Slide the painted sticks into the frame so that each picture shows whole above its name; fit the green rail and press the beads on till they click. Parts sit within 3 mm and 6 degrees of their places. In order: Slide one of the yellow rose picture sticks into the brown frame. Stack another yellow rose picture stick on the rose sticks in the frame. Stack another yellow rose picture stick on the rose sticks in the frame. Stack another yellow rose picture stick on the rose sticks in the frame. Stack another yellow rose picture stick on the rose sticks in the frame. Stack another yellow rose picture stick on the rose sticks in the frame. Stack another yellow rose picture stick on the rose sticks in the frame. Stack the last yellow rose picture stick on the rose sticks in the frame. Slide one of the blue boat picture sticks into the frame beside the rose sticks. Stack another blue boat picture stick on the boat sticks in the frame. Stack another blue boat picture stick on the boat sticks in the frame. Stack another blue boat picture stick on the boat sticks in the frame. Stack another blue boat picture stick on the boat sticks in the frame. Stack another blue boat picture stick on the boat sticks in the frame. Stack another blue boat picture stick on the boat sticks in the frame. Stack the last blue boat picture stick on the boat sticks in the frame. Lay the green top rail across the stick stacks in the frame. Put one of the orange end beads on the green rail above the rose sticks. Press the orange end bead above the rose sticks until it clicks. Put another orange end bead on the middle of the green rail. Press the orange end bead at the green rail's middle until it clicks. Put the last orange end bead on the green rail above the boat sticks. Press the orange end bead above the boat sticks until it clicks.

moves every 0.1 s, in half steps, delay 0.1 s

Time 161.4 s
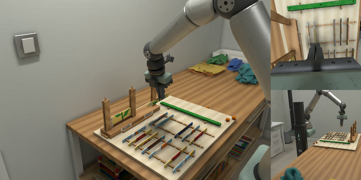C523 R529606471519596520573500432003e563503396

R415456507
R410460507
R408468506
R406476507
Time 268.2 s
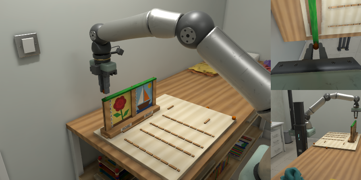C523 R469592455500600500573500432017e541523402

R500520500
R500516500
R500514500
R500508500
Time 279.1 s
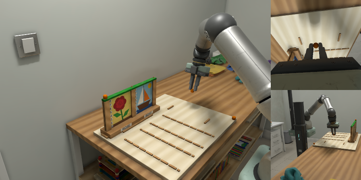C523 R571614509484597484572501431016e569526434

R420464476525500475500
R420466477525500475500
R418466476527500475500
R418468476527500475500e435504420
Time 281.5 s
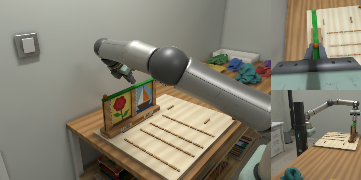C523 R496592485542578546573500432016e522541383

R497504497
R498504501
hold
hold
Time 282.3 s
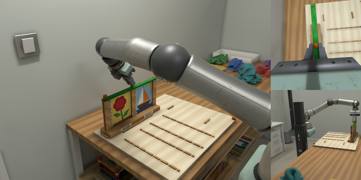C523 R495594484539582542573500432016e523540384

R500510500
R500508500
hold
R500504500
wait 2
R500504500500500500510
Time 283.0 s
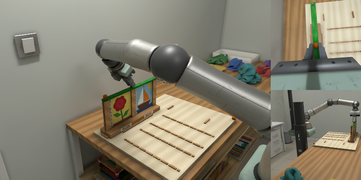C523 R495595484540581542573500432016e523541384

hold
hold
hold
R500496500494500507500e505492507
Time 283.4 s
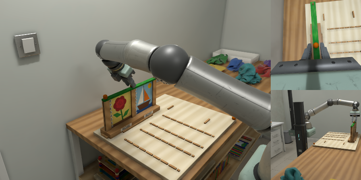C523 R495596484540581543573500432026e523541384

R500492500481500518500
R503488501473500525500
R503486501472500526500
R498488501473500525500
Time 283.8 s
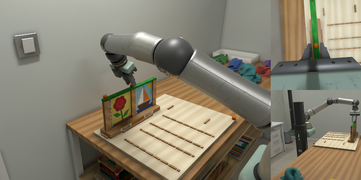C523 R496595484530590532573500432026e527536389

R498490501472500526500
R500492500472500526500
R503496501472500526500e529486542
R500498500476500522474
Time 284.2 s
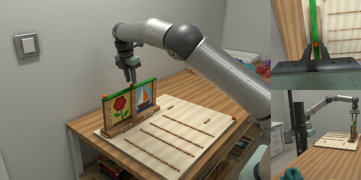C523 R495592484511599512573500432026e534529399

R498500501486500514500
R500504500
R500512500
R500518500
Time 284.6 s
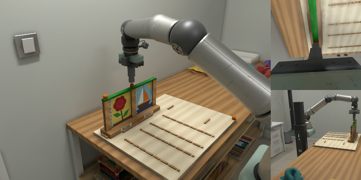C523 R495592484500600500574500432000e538528404

R500520500
R502522499
R502530499
R502534499497502499500
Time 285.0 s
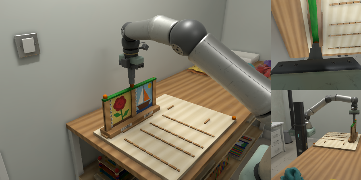C523 R495594484500600501574501432000e537528404

R502534499
hold
hold
R502506499
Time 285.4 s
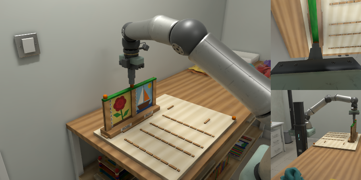C523 R495594484499600501573501432000e537528404

R506482500
R534468500
R564472499
R584502500e524460478
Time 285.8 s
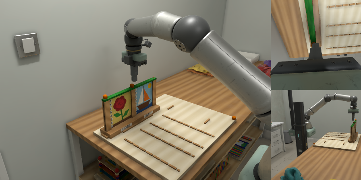C523 R501590484500600500573500432000e539526404

R592528500500500500532e522466481
R596538499e525470486
R598538498
R596540499
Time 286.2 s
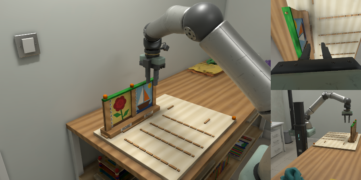C523 R521596484500600500573500432032e545518400

R596540499
R596540499
R597540501
R597540501e519492516
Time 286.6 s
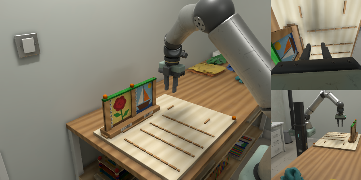C523 R543605484500600500573500432032e552512400

R596538499e520494518
R596540499e524494523
R596540499e525496527
R596540499e525500531
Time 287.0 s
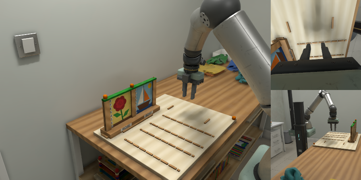C523 R564614484500600500573500432032e557511405

R596540499
R596540499
R598540498e553496544
R598540498e576490546
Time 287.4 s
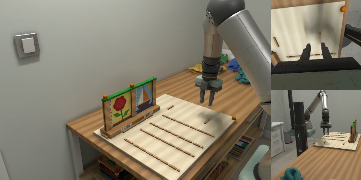C523 R586623484500600500573500432032e563511413

R599536500e586490544
R596532499e588494539
R596528499e588496534
R584520500e579498525
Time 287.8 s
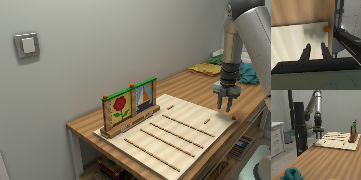C523 R607631484500600500573500432032e581509423

R565514501e562498516
R535506501e535500508
R511502500
hold
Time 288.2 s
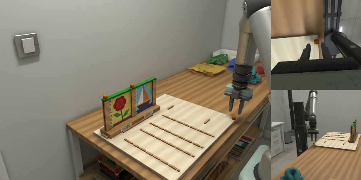C523 R619633484500600500573500432032e595509427

R500500500
R500504500
R500528500e515510516
R501550497e530518527
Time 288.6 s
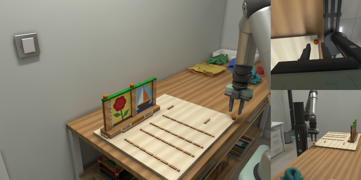C523 R619634484500600500573500432032e595509427

R502542499e526516522
R500522500e516508513
R500510500
hold
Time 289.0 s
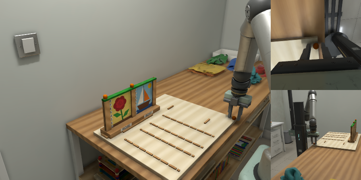C523 R619642484500600500573500432032e600512431

hold
R500498500500500500468
hold
hold
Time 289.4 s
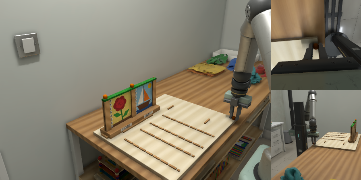C523 R619642484500600500573500432018e600512432

hold
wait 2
R496474501e510484481
R489446504e508470465
R468428510
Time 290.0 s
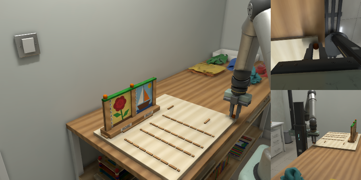C523 R619640484500600500573500432017e601511430

R445426517
R429428521
R421436524
R418444526
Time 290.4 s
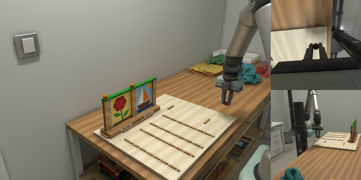C523 R606622488500600500573500432017e596504421

R414448527
R412450528
R410452529
R410456529
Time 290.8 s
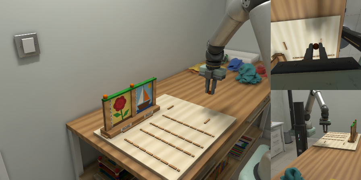C523 R586610494500600500573500432017e590503417

R408460529
R408462527
R406462528
R407466530
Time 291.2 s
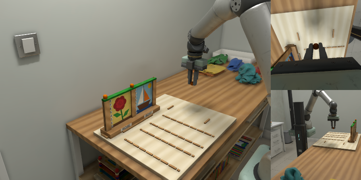C523 R566601500500600500573500432017e582506418

R405470531
R405472531
R402474530
R402478530
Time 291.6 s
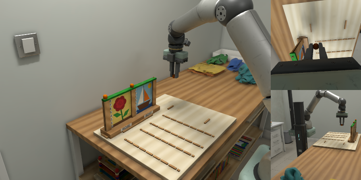C523 R547595506500600500573500432017e574512423

R405482531
R418490526
R437496520
R466498511
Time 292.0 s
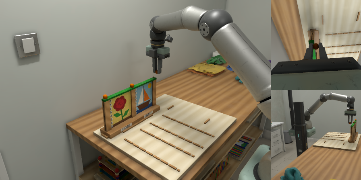C523 R527591512500600500573500432017e564524430

hold
R500500500
hold
R500502500
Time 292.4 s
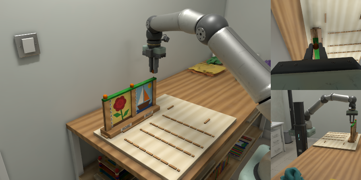C523 R522591513500600500573500432017e562528432

R500512500
R500522500
R500524500
R500520500
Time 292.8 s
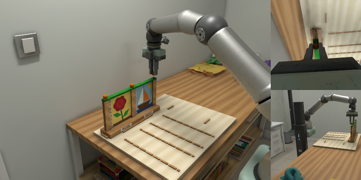C523 R522593513500600500573500432017e562528432

R500516500
R500514500
hold
hold
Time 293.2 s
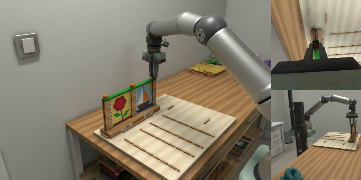C523 R522597513500600500573500432017e562528432

hold
R500502500500498500510
R500502500500498500509
R500502500500500500500
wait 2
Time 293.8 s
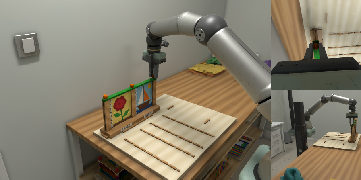C523 R522597513500600500574500432017e562528432

hold
hold
hold
R500490500
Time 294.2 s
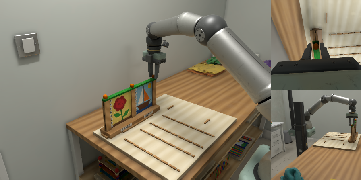C523 R522598513500600500573500432026e562528432

R500474500
R500468500
R500478500
hold
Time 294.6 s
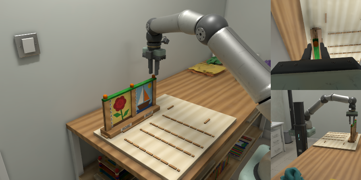C523 R522593513500600500573500432026e562528432

R500498500
R500498500500500500474
hold
R500500500
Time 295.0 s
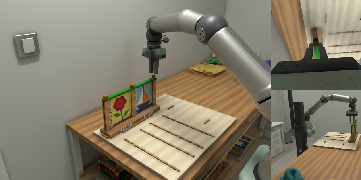C523 R522592513500600500573500432002e562528432

hold
R500502500
R500508500
R500516500
R500520500
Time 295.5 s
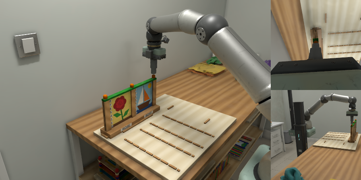C523 R522593513500600500573500432000e562528432

R500518500
R500524500
R500532500
R500534500
